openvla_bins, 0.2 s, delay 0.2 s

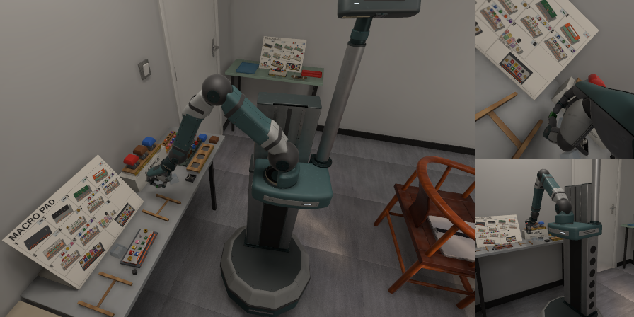R -377 131 1156, -7 77 63, -97 -20 14, 3, tips 18 33 107, 18 59 108, 6 45 63. Base. Camera 1691, 1 -76 -65

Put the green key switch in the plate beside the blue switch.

128 128 128 128 128 128 0 128 128 128 128 128 128 128 128 128 173 128 128
